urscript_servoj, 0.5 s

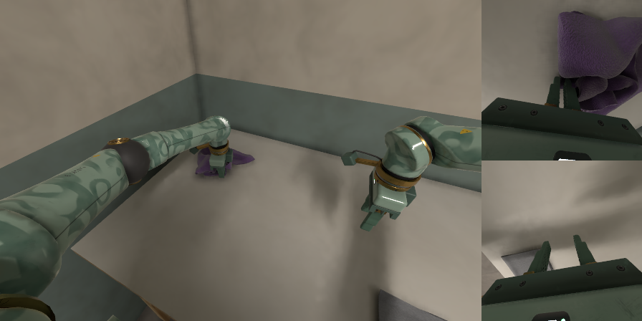R joints 116 17 -124 83 -90 77 -56, 539 -107 943, 0 0 -100, 100 -1 0, 46. L joints 76 32 -76 47 98 -88 -30, 631 349 816, 9 2 -100, 94 33 9, 9. Torso joints 307. Base. Head 26 40. Camera 154 37 1352, 69 34 -64, 44 -90 0
servoj([2.0218, 0.3035, -2.1608, 1.4508, -1.5656, 1.3468, -0.9689]) # right
rq_move(150) # right
servoj([1.3277, 0.5605, -1.3189, 0.8146, 1.7148, -1.5442, -0.5309]) # left
rq_move(235) # left
set_torso([0.307])
set_base([0.000, 0.000, 0.0000])
set_head([0.4533, 0.6982])

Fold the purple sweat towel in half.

servoj([2.0214, 0.3029, -2.1608, 1.4498, -1.5655, 1.3470, -0.9693]) # right
servoj([1.3706, 0.6392, -1.3725, 0.9903, 1.7699, -1.5991, -0.4060]) # left
rq_move(254) # left
set_base([0.000, 0.000, 0.0001])
set_head([0.4510, 0.6978])
